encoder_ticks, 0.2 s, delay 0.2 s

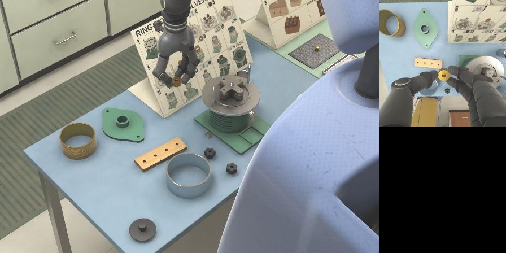R joints 113 25 -132 105 -55 12 -108, 756 -142 244, 0 0 -100, 6 -100 0, 19, tips 0 -21 176, 15 20 177, -15 21 178. Torso joints 831. Base. Camera -312 582 1360, 57 -41 -71, -58 -82 1
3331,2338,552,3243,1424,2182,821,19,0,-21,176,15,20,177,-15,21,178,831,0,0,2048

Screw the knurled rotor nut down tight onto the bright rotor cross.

3375,2437,480,3292,1438,2169,500,4,0,-13,173,15,14,176,-15,14,176,830,0,0,2048
